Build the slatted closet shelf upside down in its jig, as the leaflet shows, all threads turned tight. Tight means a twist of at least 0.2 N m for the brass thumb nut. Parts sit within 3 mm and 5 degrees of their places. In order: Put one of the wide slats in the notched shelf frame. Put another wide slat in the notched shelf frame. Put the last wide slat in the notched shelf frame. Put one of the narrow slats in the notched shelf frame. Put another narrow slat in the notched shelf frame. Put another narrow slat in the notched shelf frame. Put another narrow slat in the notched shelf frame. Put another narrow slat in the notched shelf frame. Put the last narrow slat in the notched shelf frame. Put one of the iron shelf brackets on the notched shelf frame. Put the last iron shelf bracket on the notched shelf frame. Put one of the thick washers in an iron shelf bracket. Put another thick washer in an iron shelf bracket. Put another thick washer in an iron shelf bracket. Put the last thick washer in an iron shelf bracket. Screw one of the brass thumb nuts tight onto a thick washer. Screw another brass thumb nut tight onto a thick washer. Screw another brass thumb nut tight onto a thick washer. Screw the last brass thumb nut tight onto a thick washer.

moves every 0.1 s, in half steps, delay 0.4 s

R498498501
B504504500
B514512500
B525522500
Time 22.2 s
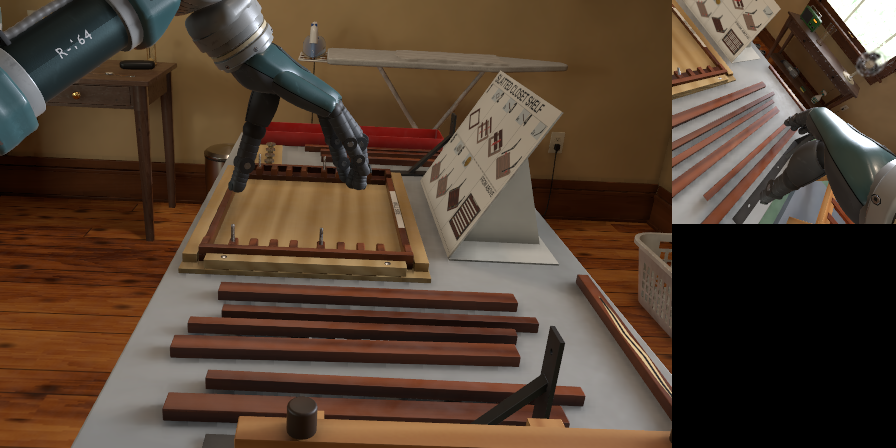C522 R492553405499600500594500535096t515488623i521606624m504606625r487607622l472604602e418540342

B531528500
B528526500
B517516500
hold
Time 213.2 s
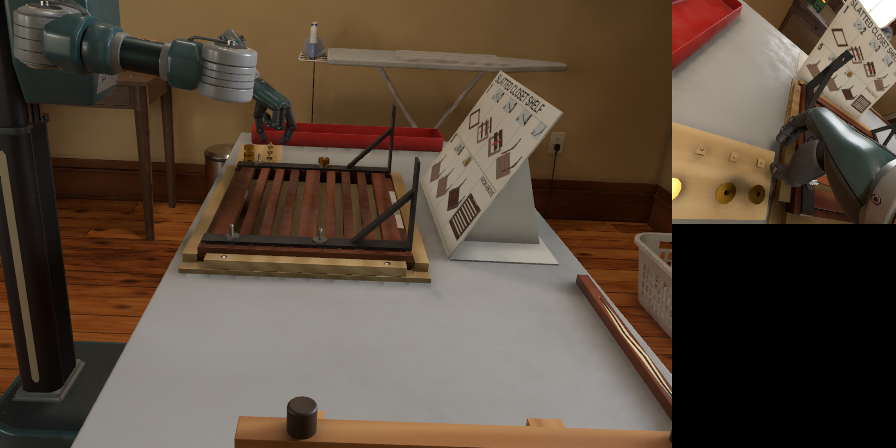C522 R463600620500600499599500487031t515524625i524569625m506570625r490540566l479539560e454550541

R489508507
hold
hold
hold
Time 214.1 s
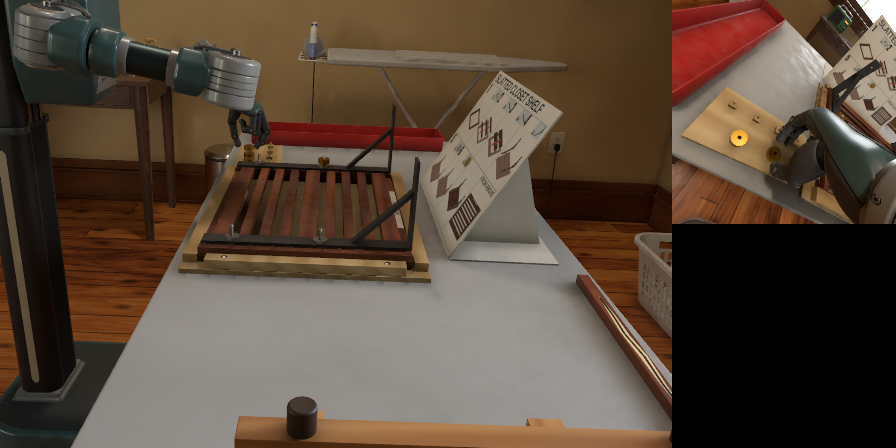C522 R451606628500600500600500500031t515524625i524569625m506570625r490540566l479539560e454555550

Rt500501500i500494500m500495500
R498502502500500502500t500506498i499498499m500498499
Rt501515495i499495497m500495497r500500498l500501498
R498502500500500500500t502523492i498492497m500492496r500500497l501500497
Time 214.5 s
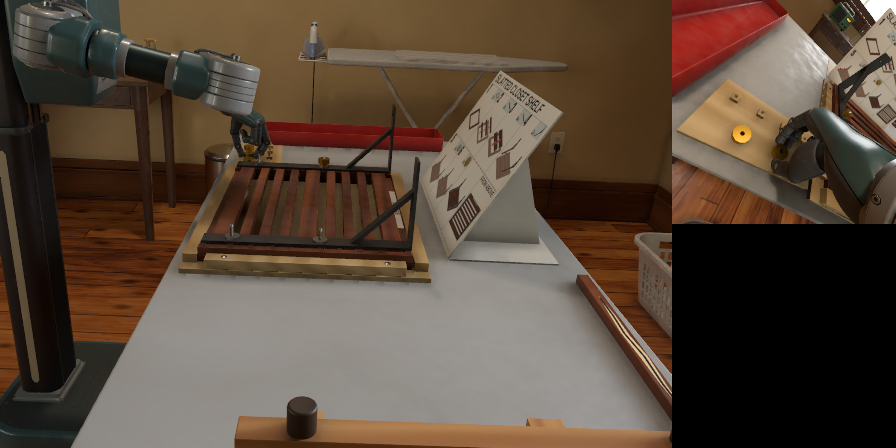C522 R452612628500600500600500500020t515529625i524564626m506565625r490540566l479539560e453557549

Rt503522492i498491497r500500497l501501497
Ri498490497m499491496r500500497l501501497
R498490502t502520493r500500497
R498474502i498489497r500500497l500500498
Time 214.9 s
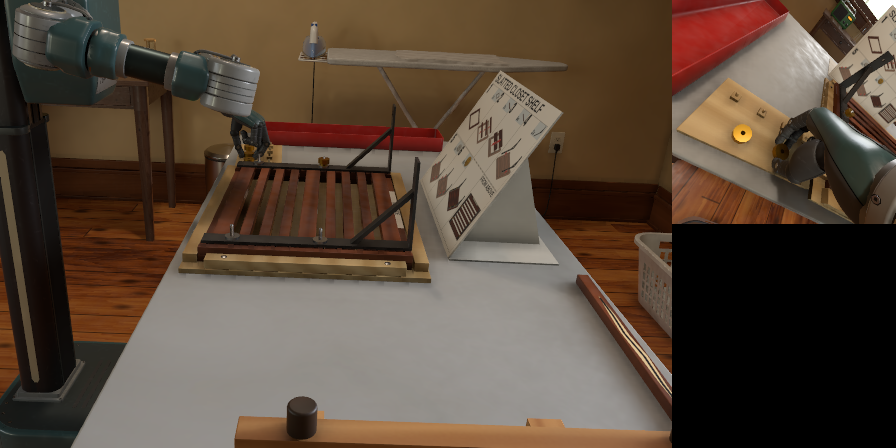C522 R452612628499600500600501500018t515531624i524563625m506564625r490540564l479539558e453557549

R505452485500496500500r500500497l500500498
R516432458500488500500
R529428423500478500500r500501497l500501498e497446390
R536438392500468500500e479444347
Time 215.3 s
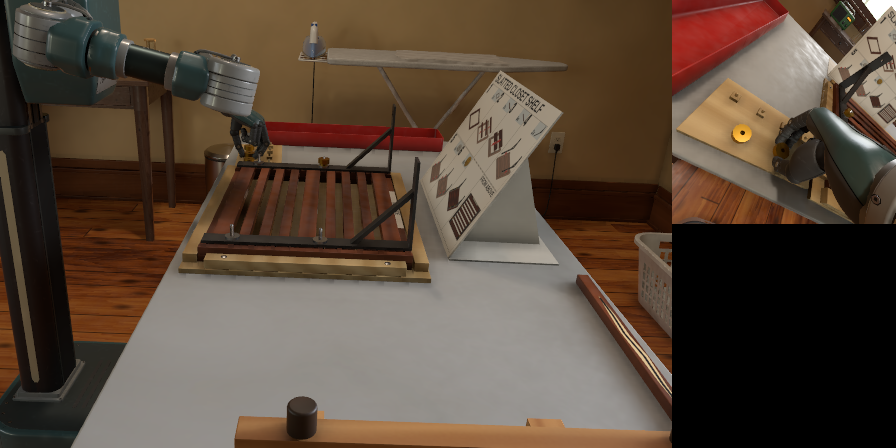C522 R452610628499600500600501500017t515532624i524564625m505564625r490540561l479540555e453557549

R536454372500462500500e454452316
R535466364500460500500r499501499l500501499e426468312
R529476365500460500500e402474321
R525482363500462500500
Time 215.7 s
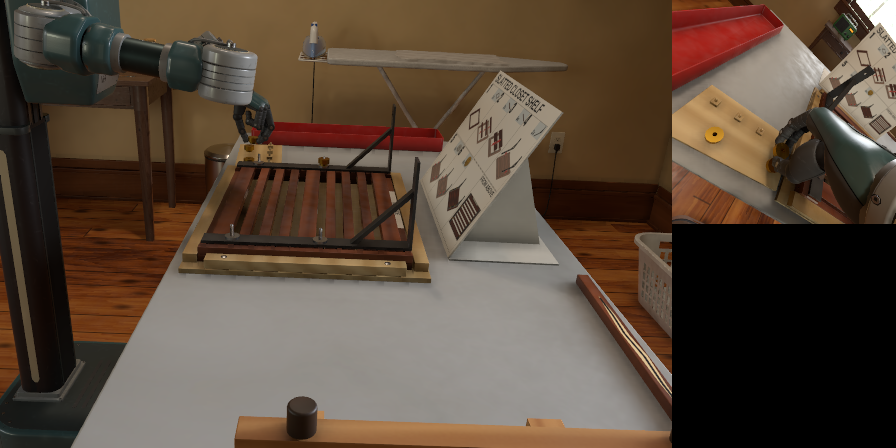C522 R457598614499600499599501514017t515532624i524563625m505564625r490541557l479541552e453547530

R521486361500462502500r500502499l500500499
R518486358500460500500
R514490358500460500500e353490398
R510494358500462500500
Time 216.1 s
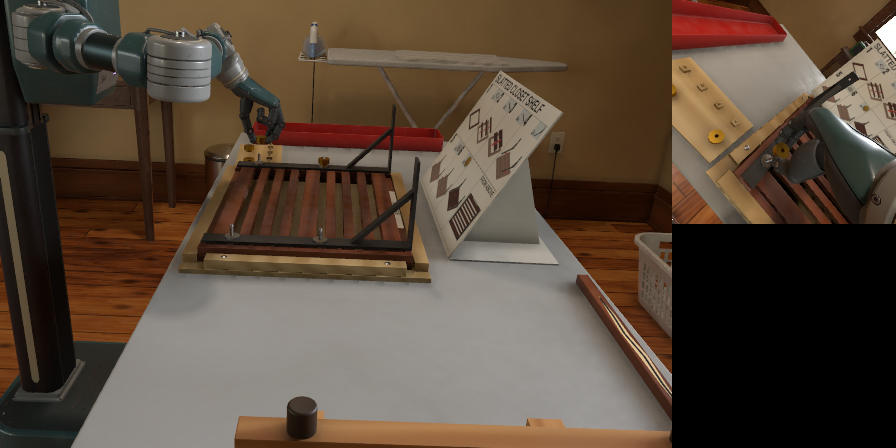C522 R463592587499600500592501540017t515532624i524563625m505564625r490542557l478542551e435541493

R506496359500462498500
R502498357498460498500
R498498358498460498500
R494500358498460500500
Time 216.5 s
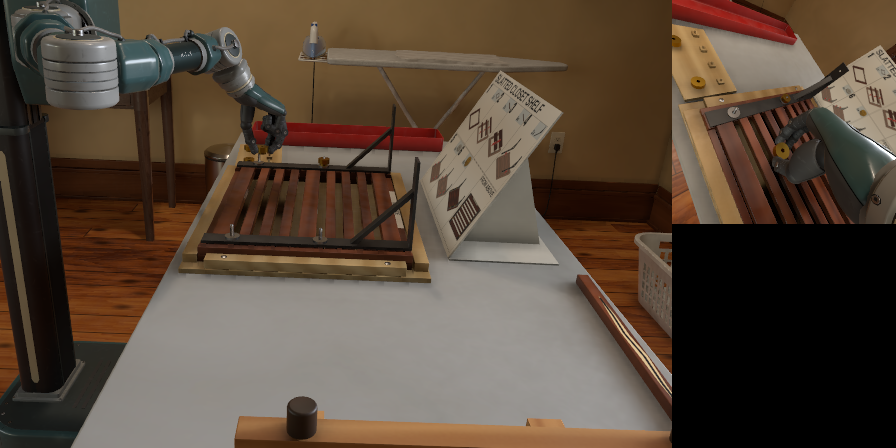C522 R467590558498600500578501563017t515532624i524563625m505564625r490543556l478542551e406540472

R490502358500462500500
R486504361500462500500
R483506363498462500500
R479510365498464500500t501519494i498489496
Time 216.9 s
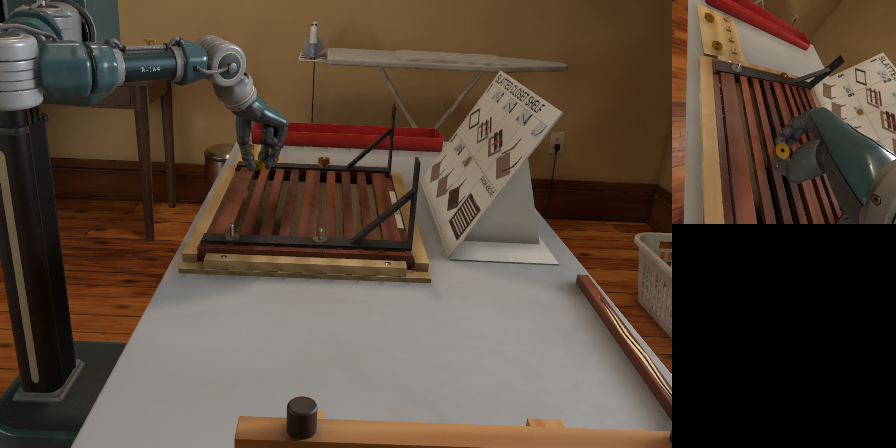C522 R467590529499600500558501581017t515532624i524563625m505564625r490543556l478542551e387540465

R479514386498468500500
R482520417500478500500
R488518455498486500500
R492510483
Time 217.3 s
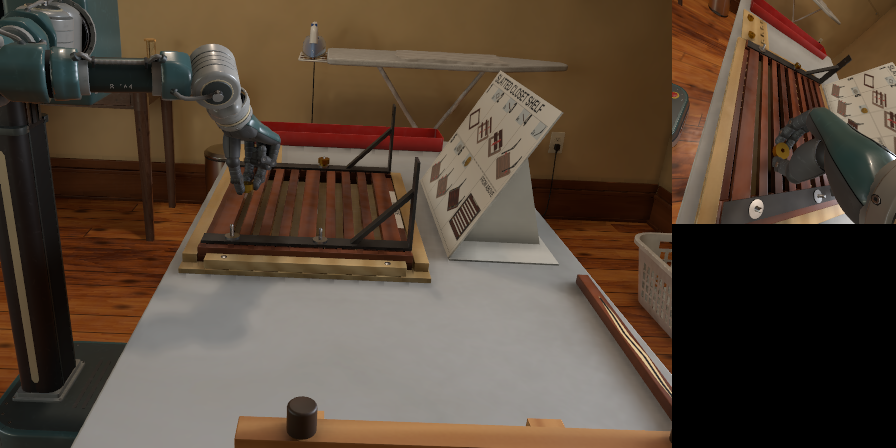C522 R465591504499600500539500592017t515532624i524563625m505564625r490543556l478542551e380540464

hold
hold
hold
hold
